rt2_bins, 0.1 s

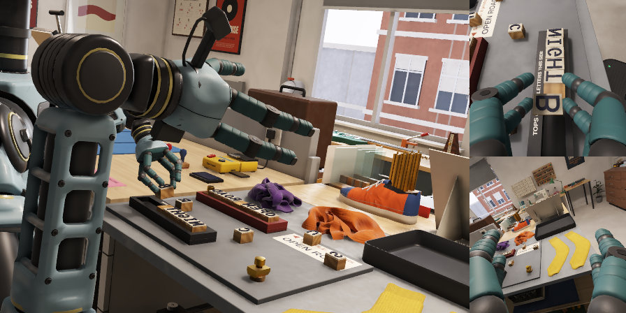R 383 -293 398, 85 51 -12, 44 -82 -37, 112, tips 19 -66 131, 19 66 131, -19 66 131, -19 -66 131. L 357 458 110, 43 -60 -68, -87 -47 -13, 32, tips 19 25 131, 19 -24 131, -19 -26 131, -19 26 131. Base. Camera 232 -885 458, 21 96 -19, 97 -19 13

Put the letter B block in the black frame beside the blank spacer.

0 128 128 128 128 128 128 0 128 128 128 128 128 128 128 128 128 128 128 128 127 128 127 128 128 128 181 128 128 128 128 128 128 128 128 128 128 128 128 128 128 128
